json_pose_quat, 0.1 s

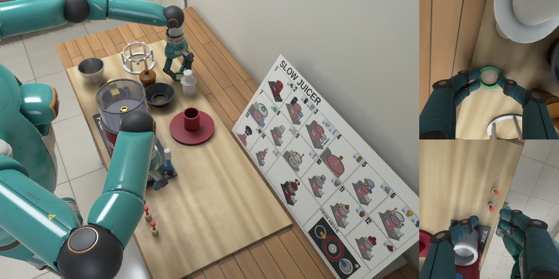R 315 -283 155, -5 -2 -100, -95 -30 5, 36, tips 0 -27 145, 12 26 147, -12 26 147. L 615 219 31, 1 0 -100, -97 -26 -1, 28, tips 0 22 144, 12 -23 146, -12 -23 146. Base. Camera 217 -823 1007, 28 56 -78, 89 -45 0
{"right": {"position": [0.315, -0.283, 0.155], "rotation": [0.021, 0.805, -0.593, -0.015], "gripper": 0.036, "thumb": [0.000, -0.027, 0.145], "index": [0.012, 0.026, 0.147], "middle": [-0.012, 0.026, 0.147]}, "left": {"position": [0.615, 0.219, 0.031], "rotation": [0.005, -0.793, 0.609, -0.003], "gripper": 0.028, "thumb": [0.000, 0.022, 0.144], "index": [0.012, -0.023, 0.146], "middle": [-0.012, -0.023, 0.146]}, "base": [0.000, 0.000, 0.000]}

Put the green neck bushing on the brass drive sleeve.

{"right": {"position": [0.307, -0.314, 0.126], "rotation": [0.020, 0.794, -0.607, -0.011], "thumb": [0.000, -0.027, 0.146], "middle": [-0.012, 0.027, 0.147]}, "left": {"gripper": 0.013, "thumb": [0.000, 0.008, 0.139], "index": [0.012, -0.012, 0.142], "middle": [-0.012, -0.012, 0.142]}}
